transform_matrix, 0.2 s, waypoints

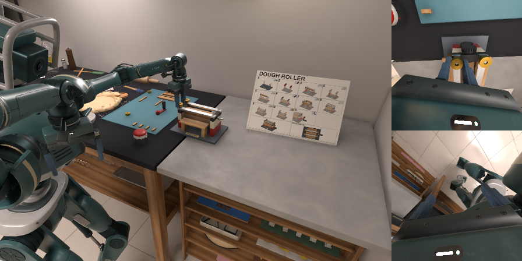R 199 -121 1133, 0 0 -100, -84 -54 0, 110. L 461 434 1043, 0 1 -100, 70 72 1, 27. Base. Camera 510 -673 1573, 2 85 -52, 100 -2 0
right matrix: 0.536 -0.844 -0.003 0.199 -0.844 -0.536 -0.005 -0.121 0.003 0.005 -1.000 1.133; gripper: 0.110
left matrix: -0.716 0.698 0.004 0.461 0.698 0.716 0.010 0.434 0.004 0.010 -1.000 1.043; gripper: 0.027
base: 0.000 0.000 0.000

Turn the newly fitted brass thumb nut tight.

right matrix: 0.537 -0.844 -0.004 0.199 -0.844 -0.537 -0.002 -0.120 -0.001 0.004 -1.000 1.133
left matrix: -0.329 0.944 0.006 0.462 0.944 0.329 0.015 0.435 0.012 0.011 -1.000 1.043; gripper: 0.000
